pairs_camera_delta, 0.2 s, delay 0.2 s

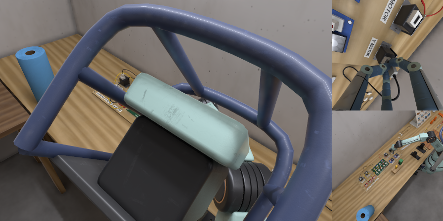R 196 100 979, 27 42 86, 63 -76 17, 4, tips 0 -1 143, 14 4 145, -14 4 144. Base. Camera 1679, 4 -73 -69

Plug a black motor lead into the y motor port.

position x=+0 y=+6 z=+6 grip=-4 thumb thumb_x=+0 thumb_y=+10 thumb_z=-6 index index_x=-20 index_y=-7 index_z=-11 middle middle_x=+19 middle_y=-7 middle_z=-10 | base forward=+0 left=+0 turn_left=+0.0
